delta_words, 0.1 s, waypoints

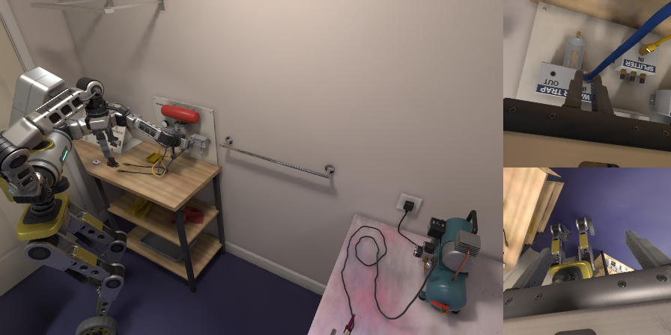R -508 527 897, 0 100 0, 28 0 -96, 110. L -360 848 1450, 39 59 71, -87 0 48, 14. Base. Camera 1784, -1 57 82, 100 1 0

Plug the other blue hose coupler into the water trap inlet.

L right 5 away 8 tipleft 1 close 14 B500500500
